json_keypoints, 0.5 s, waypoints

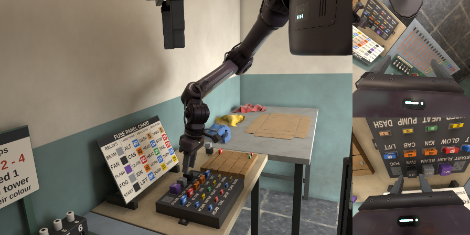R 412 -267 86, 17 -12 -98, 61 80 0, 42. L 499 115 515, 0 0 -100, 0 100 0, 110. Base. Camera 578 645 498, -14 -96 -24, -99 16 -5
{"right": {"points": [391.6, -251.7, 203.6, 392.9, -291.2, 86.2, 430.3, -242.1, 86.3]}, "left": {"points": [499.3, 115.3, 634.9, 499.1, 180.4, 515.0, 499.0, 50.4, 514.8]}, "base": [0.0, 0.0, 0.000]}

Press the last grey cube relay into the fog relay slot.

{"right": {"points": [320.4, -426.4, 216.6, 314.8, -459.2, 97.2, 349.9, -408.4, 97.6]}, "left": {"points": [498.9, 114.3, 634.9, 498.7, 179.5, 515.0, 498.7, 49.5, 514.8]}, "base": [0.2, 0.0, 0.000]}
